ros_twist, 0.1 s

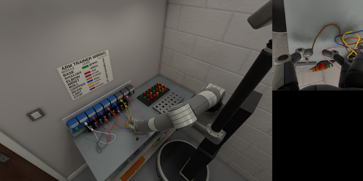R 390 303 46, 34 -40 -85, 91 37 19, 26, tips 0 -26 157, 30 124 158, 0 24 160, -30 123 158. Base. Camera -53 759 1084, 56 -49 -67, -68 -74 -2

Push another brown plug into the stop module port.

twist: {linear: {x: 0.000, y: 0.000, z: 0.000}, angular: {x: 0.00, y: 0.00, z: 0.00}}
gripper: {position: 0.026}
thumb: {thumb_x: 0.000, thumb_y: 0.000, thumb_z: 0.000}
index: {index_x: 0.000, index_y: 0.000, index_z: 0.000}
middle: {middle_x: 0.000, middle_y: 0.000, middle_z: 0.000}
ring: {ring_x: 0.000, ring_y: 0.000, ring_z: 0.000}
cmd_vel: {linear: {x: 0.000, y: 0.000}, angular: {z: 0.00}}
